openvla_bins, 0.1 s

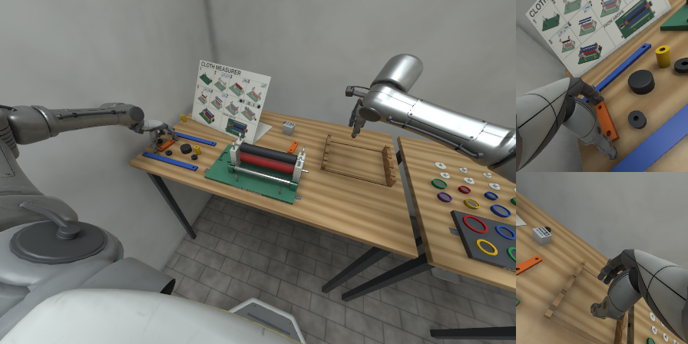R 340 -154 632, 0 68 73, 35 -69 64, 50, tips 13 18 134, 25 84 135, 6 84 135, -11 84 131. L -434 -131 839, 0 67 74, -49 65 -58, 93, tips 9 5 135, 25 -104 136, 7 -105 135, -11 -44 71. Base. Camera 542, 0 -68 -73

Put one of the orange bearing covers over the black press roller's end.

128 128 128 128 128 128 122 128 128 128 128 128 128 128 128 128 128 128 128 128 128 128 128 128 128 224 128 130 128 128 130 128 128 129 128 128 128 128 128 128 128
